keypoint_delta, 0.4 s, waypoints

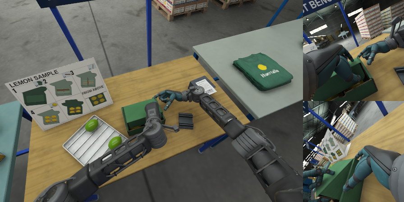R 46 655 421, -79 18 -59, -56 20 81, 68, tips 15 -12 123, 15 99 126, 6 43 74, -10 40 66. L 25 616 340, 12 91 39, 25 35 -90, 37, tips 16 -11 124, 15 -82 125, 6 -44 74, -10 -41 66. Camera 727, 0 83 55, 100 0 0

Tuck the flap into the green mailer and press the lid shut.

R500500500497501504502499496t500501500i500498500m500500500r500500500 L505510486498498508501500499t498496501i500500500m500500500r499501500
